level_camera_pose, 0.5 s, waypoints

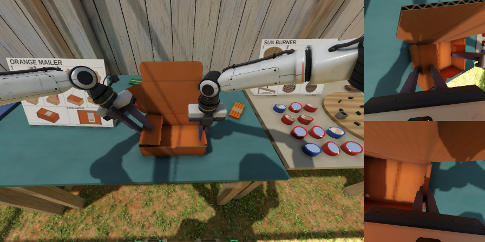R 89 476 344, 0 100 1, 100 -1 2, 9. L -149 422 340, 49 87 1, 87 -49 2, 40. Base. Head 0 48. Camera 505, 0 74 67, 100 0 0
R522619336500600501600499502009 L463605335549587501587451502040 B500500500 E500500

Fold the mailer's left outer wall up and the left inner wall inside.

R522620336500600500600500502000 L465611335516599501599484502039 E499499
